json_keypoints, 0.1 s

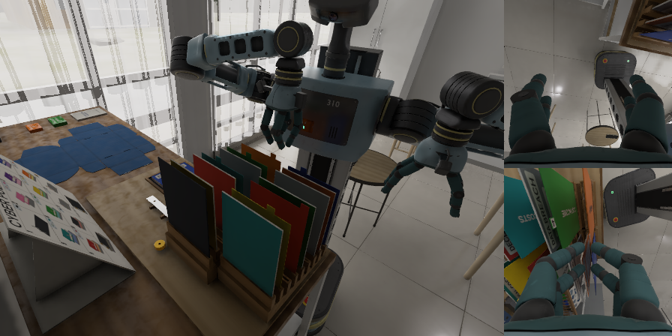R 328 -23 289, 8 2 -100, -96 27 -8, 8, tips 19 -12 131, 19 12 131, -19 12 131, -19 -12 131. L 273 299 233, 0 0 -100, 0 -100 0, 112, tips 19 66 131, 19 -66 131, -19 -66 131, -19 66 131. Base. Camera 854 209 576, -72 -42 -55, -53 85 5
{"right": {"points": [317.9, -24.9, 408.1, 341.2, -26.6, 289.6, 314.8, -19.0, 287.5], "thumb": [18.6, -11.8, 131.3], "index": [18.6, 11.9, 131.0], "middle": [-18.6, 12.2, 131.0], "ring": [-18.6, -12.3, 130.6]}, "left": {"points": [273.4, 299.0, 353.4, 273.1, 233.4, 233.2, 273.1, 365.1, 233.5], "thumb": [18.6, 66.1, 131.0], "index": [18.6, -66.1, 131.0], "middle": [-18.6, -66.1, 131.0], "ring": [-18.6, 66.1, 131.0]}, "base": [0.0, 0.0, 0.000]}

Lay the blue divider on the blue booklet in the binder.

{"right": {"points": [322.9, 55.5, 399.4, 350.5, 51.6, 281.9, 323.8, 57.0, 278.6], "index": [18.6, 12.0, 130.9], "middle": [-18.6, 12.3, 131.0], "ring": [-18.6, -12.4, 130.6]}, "left": {"points": [273.3, 299.7, 353.2, 273.1, 233.9, 233.2, 273.1, 365.6, 233.2]}, "base": [0.1, 0.1, 0.000]}
